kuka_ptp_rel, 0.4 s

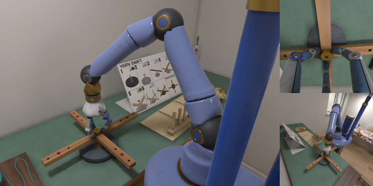R joints 7 30 36 108 -23 49 -18, 468 163 928, 0 1 -100, 52 86 1, 42, tips 0 -30 147, 25 14 147, -25 14 146. Torso joints 530. Base. Camera -169 472 1471, 67 -58 -47, -65 -76 1

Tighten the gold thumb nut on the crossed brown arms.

PTP_REL {A1 8.66, A2 4.17, A3 11.93, A4 0.15, A5 -9.16, A6 2.69, A7 -39.78}
